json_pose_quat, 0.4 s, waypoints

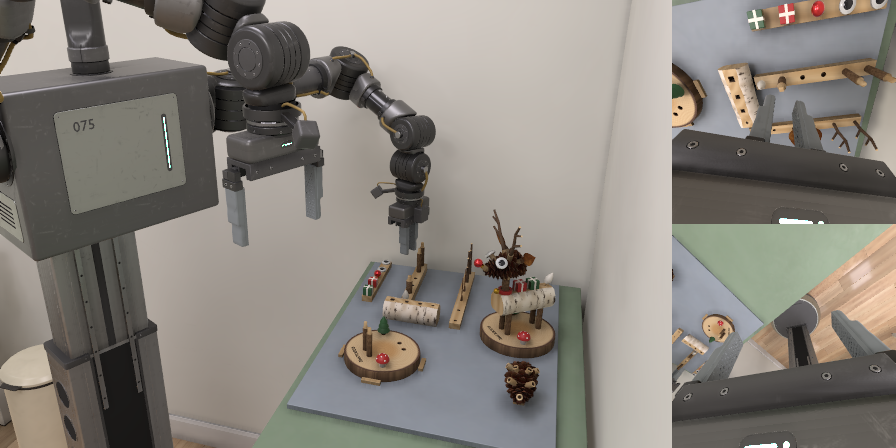R 527 5 1352, 0 0 -100, 0 -100 0, 110. L 222 647 1006, 1 0 -100, -10 99 0, 23. Base. Camera 1122 -469 1662, -66 64 -38, 70 71 -2
{"right": {"position": [0.527, 0.005, 1.352], "rotation": [0.000, 1.000, 0.000, 0.000], "gripper": 0.110}, "left": {"position": [0.222, 0.647, 1.006], "rotation": [0.004, -0.051, 0.999, -0.002], "gripper": 0.023}, "base": [0.000, 0.000, 0.000]}

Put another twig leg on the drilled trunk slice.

{"right": {"position": [0.527, 0.004, 1.352]}, "left": {"position": [0.183, 0.737, 0.984], "rotation": [0.003, -0.101, 0.995, 0.000]}}
